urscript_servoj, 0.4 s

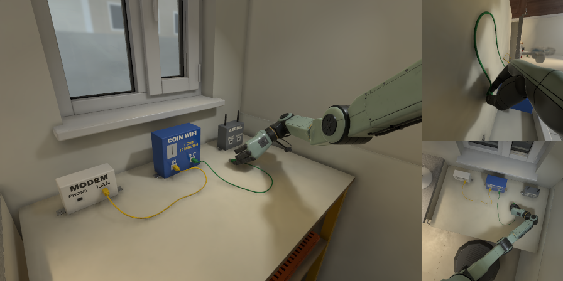R joints 27 44 33 57 -92 -168, 730 -107 21, 67 36 -66, -47 88 0, 0, tips 20 42 148, 22 70 150, 8 52 84, -13 48 74. Torso joints 643. Base. Camera 102 434 472, 77 -49 -40, -53 -85 3
servoj([0.4760, 0.7766, 0.5793, 0.9979, -1.6099, -2.9349])
rq_move(255)
set_thumb([0.020, 0.042, 0.148])
set_index([0.022, 0.070, 0.150])
set_middle([0.008, 0.052, 0.084])
set_ring([-0.013, 0.048, 0.074])
set_torso([0.643])
set_base([0.000, 0.000, 0.0000])

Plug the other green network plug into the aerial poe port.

servoj([0.4764, 0.7422, 0.7152, 1.0040, -1.6645, -2.8498])
set_thumb([0.021, 0.050, 0.146])
set_index([0.023, 0.062, 0.148])
set_middle([0.008, 0.052, 0.077])
set_ring([-0.013, 0.050, 0.069])
set_base([0.000, 0.000, 0.0003])
